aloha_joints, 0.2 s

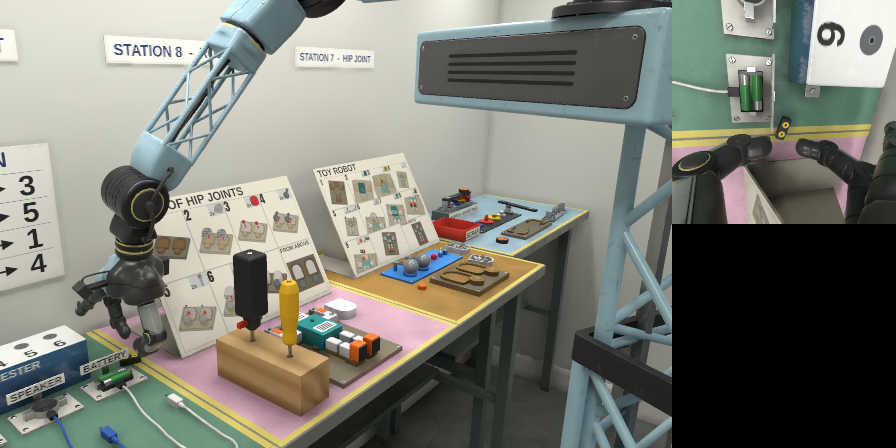R joints -23 85 36 83 90 -36 -94, 567 542 43, 17 8 -98, 90 40 19, 27, tips 0 -26 158, 30 125 157, 0 24 160, -30 125 157. Torso joints 819. Camera -384 599 510, 87 -42 -27, -43 -90 1
[-0.405, 1.481, 0.637, 1.456, 1.563, -0.623, -1.649, 0.18, 0.000, -0.026, 0.158, 0.030, 0.125, 0.157, 0.000, 0.024, 0.160, -0.030, 0.125, 0.157, 0.819]

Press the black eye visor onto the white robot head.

[-0.407, 1.511, 0.629, 1.424, 1.559, -0.614, -1.661, 0.18, 0.000, -0.026, 0.157, 0.030, 0.125, 0.157, 0.000, 0.025, 0.160, -0.030, 0.126, 0.157, 0.819]
